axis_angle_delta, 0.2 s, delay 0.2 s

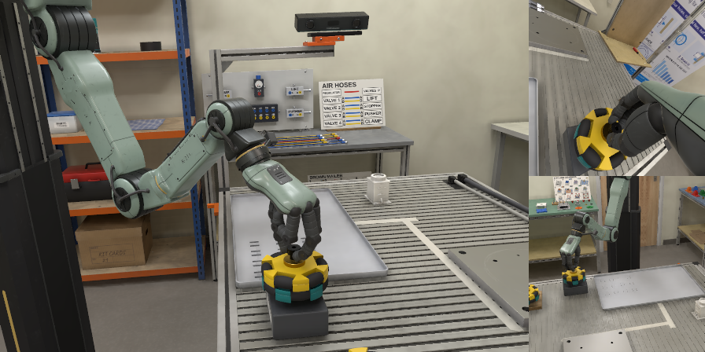R 624 -262 151, 0 1 -100, 84 -54 0, 15, tips 19 38 148, 31 72 150, 8 73 150, -13 50 70. Base. Camera 687 -980 517, -15 94 -30, 99 14 -4

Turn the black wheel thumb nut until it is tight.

position: 0.0 0.1 0.0; rotation: 0.00 0.01 -1.00 39.7; gripper: 0.0; thumb: 0.4 1.7 -0.5; index: -0.2 -1.0 -0.3; middle: 0.0 -0.8 -0.3; ring: 0.0 0.2 -0.2
base: 0.0 0.0 0.0
